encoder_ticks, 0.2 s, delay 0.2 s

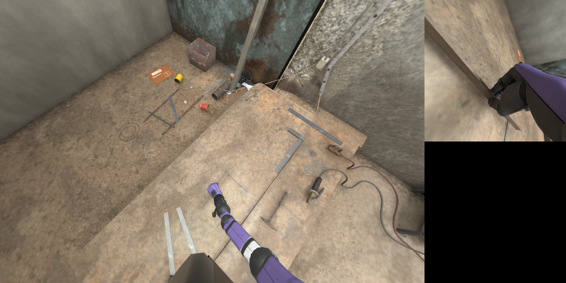R joints 2 -11 51 18 0 -16, 256 -98 28, 0 -40 -91, 100 0 0, 0, tips 13 39 122, 22 54 121, 6 54 122, -8 29 64, -17 31 57. Torso joints 23. Base. Camera 237 -42 1080, 24 -27 -93, -74 -67 0
2070,1922,2628,2251,2048,1863,0,13,39,122,22,54,121,6,54,122,-8,29,64,-17,31,57,23,0,0,2048

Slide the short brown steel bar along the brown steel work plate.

2069,1908,2660,2251,2032,1857,0,16,73,102,21,43,117,4,34,109,-8,29,63,-17,31,57,23,0,0,2048
